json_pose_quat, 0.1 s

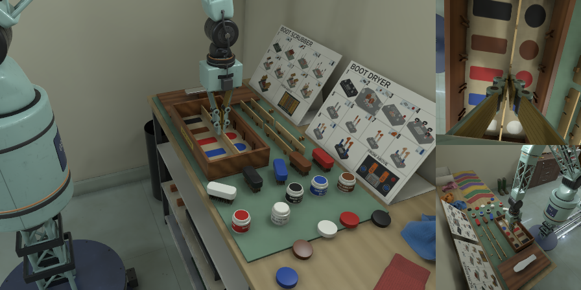R 658 -33 863, 0 0 -100, 100 0 0, 3. Base. Camera 229 -1028 1525, 32 76 -56, 92 -39 0
{"arm": {"position": [0.658, -0.033, 0.863], "rotation": [0.001, -0.708, -0.706, 0.001], "gripper": 0.003}, "base": [0.000, 0.000, 0.000]}

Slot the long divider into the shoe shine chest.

{"arm": {"position": [0.658, -0.033, 0.854], "rotation": [0.000, -0.708, -0.706, -0.001], "gripper": 0.000}}
